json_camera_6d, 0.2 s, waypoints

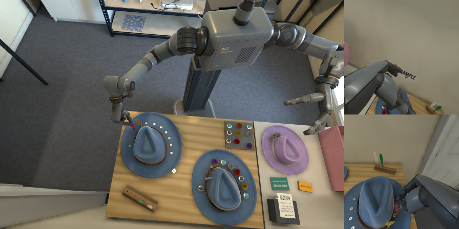R -225 39 954, 43 44 79, -52 84 -18, 0, tips 17 40 124, 24 53 125, 6 44 67, -13 42 59. L 440 9 635, -80 51 31, -43 -86 29, 96, tips 17 13 122, 29 -106 123, 6 -107 125, -18 -107 121. Base. Camera 1963, 4 -39 -92
{"right": {"position": [-0.225, 0.039, 0.954], "rotation": [0.740, 0.330, -0.586, -0.517, 0.836, -0.182], "gripper": 0.000, "thumb": [0.017, 0.040, 0.124], "index": [0.024, 0.053, 0.125], "middle": [0.006, 0.044, 0.067], "ring": [-0.013, 0.042, 0.059]}, "left": {"position": [0.440, 0.009, 0.635], "rotation": [-0.418, -0.102, -0.902, -0.426, -0.855, 0.295], "gripper": 0.096, "thumb": [0.017, 0.013, 0.122], "index": [0.029, -0.106, 0.123], "middle": [0.006, -0.107, 0.125], "ring": [-0.018, -0.107, 0.121]}, "base": [0.000, 0.000, 0.000]}

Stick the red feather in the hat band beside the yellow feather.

{"right": {"position": [-0.224, 0.040, 0.955], "rotation": [0.740, 0.329, -0.586, -0.516, 0.837, -0.182], "gripper": 0.000, "thumb": [0.019, 0.046, 0.122], "index": [0.024, 0.048, 0.123], "middle": [0.006, 0.044, 0.068], "ring": [-0.013, 0.041, 0.060]}, "left": {"position": [0.440, 0.009, 0.635], "rotation": [-0.418, -0.103, -0.902, -0.426, -0.855, 0.295], "gripper": 0.096, "thumb": [0.017, 0.013, 0.122], "index": [0.029, -0.106, 0.124], "middle": [0.006, -0.107, 0.125], "ring": [-0.018, -0.107, 0.121]}, "base": [0.000, 0.000, 0.000]}
